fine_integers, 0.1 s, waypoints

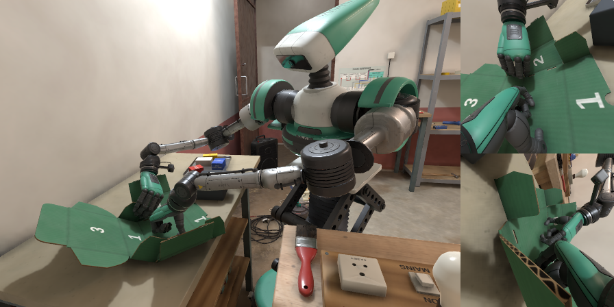R 593 -285 27, 59 3 -81, -14 99 -6, 0, tips 13 37 124, 21 50 124, 4 51 125, -13 47 122, -27 50 109. L 556 -154 -1, 0 0 -100, -38 93 0, 29, tips 12 -16 107, 16 -77 107, 6 -44 74, -10 -40 66, -21 -39 60. Base. Camera 781 478 456, -56 -77 -31, -79 60 -6
59279,-28476,2740,-2006,25017,-243,0,1287,3653,12368,2066,4987,12447,372,5078,12528,-1262,4746,12173,-2710,4969,10911,55567,-15366,-92,-6026,30808,-60,2897,1241,-1644,10691,1600,-7718,10735,611,-4364,7432,-966,-4042,6595,-2141,-3908,6000,0,0,0

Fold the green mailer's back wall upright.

59387,-28463,2640,-2031,25035,-162,271,1287,3453,12368,1966,5387,12547,372,5278,12528,-1166,4886,12099,-2710,5200,10915,55443,-15245,-1190,-6049,30871,-36,3115,1650,-1437,10892,1498,-7646,10780,613,-4365,7440,-974,-4057,6604,-2126,-3916,5997,-27,-6,-6
